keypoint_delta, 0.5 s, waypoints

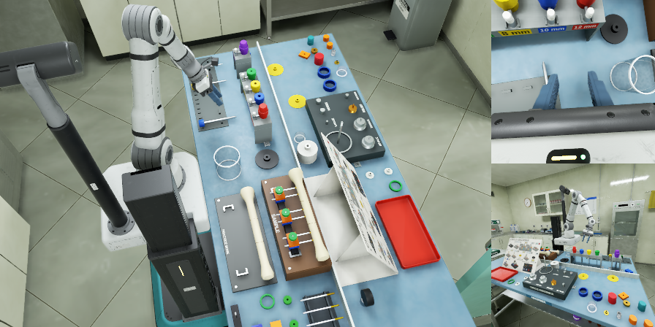R -169 1274 1181, 50 86 -13, 12 -21 -97, 42. Base. Camera 1466, -4 82 56, 100 5 0

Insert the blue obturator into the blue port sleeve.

R339660484581397573592422572 B500500500
